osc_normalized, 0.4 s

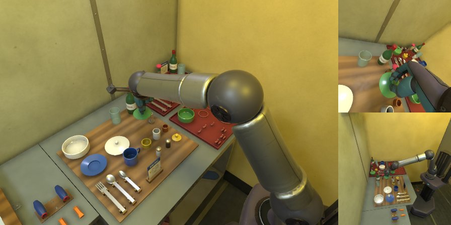R 623 -218 119, 0 0 -100, 46 -89 0, 5, tips 15 36 124, 24 56 126, 7 57 125, -10 41 57, -21 41 52. Base. Camera 256 357 707, 29 -69 -67, -92 -40 1

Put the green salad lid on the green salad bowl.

[-0.411, -0.387, -0.096, 0.000, -0.002, 0.010, 1.00, 0.000, 0.000, 0.000, 0.000, 0.000, 0.000, 0.000, 0.000, 0.000, 0.000, 0.012, -0.010, -0.002, 0.006, -0.007, 0.000, 0.000, 0.000]
